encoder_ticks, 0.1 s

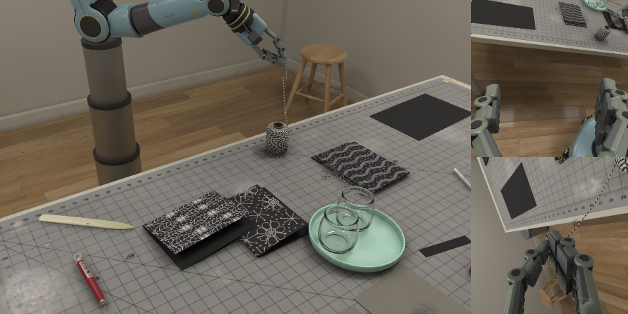R joints 10 -5 100 14 -67 -115, 572 -149 212, 67 29 -69, -63 -27 -73, 0. L joints 22 34 73 86 -77 123, 564 331 263, 42 -73 -53, -77 -60 22, 104. Torso joints 622. Camera 665 -1280 635, -15 83 -54, 98 19 2
2163,1995,3182,2207,1288,740,0,2301,2431,2877,3023,1170,3447,104,622

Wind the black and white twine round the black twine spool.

2061,2020,3271,2235,1297,738,0,2300,2431,2879,3022,1171,3448,104,622
